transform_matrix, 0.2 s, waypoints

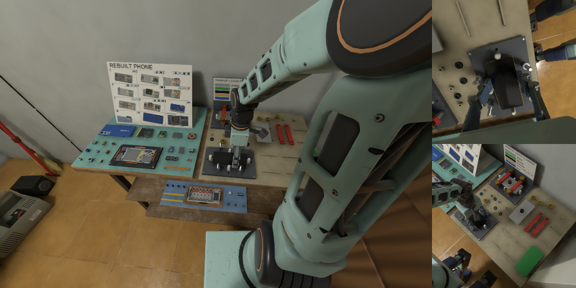R 383 52 35, 0 0 -100, -100 10 0, 67. Base. Head 0 49. Camera -2 135 559, 66 0 -75, 0 -100 0
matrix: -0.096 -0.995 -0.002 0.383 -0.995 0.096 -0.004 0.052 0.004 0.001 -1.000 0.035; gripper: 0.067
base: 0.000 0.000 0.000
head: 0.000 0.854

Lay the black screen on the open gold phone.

matrix: -0.096 -0.995 -0.002 0.383 -0.995 0.096 -0.004 0.052 0.004 0.001 -1.000 0.036; gripper: 0.082
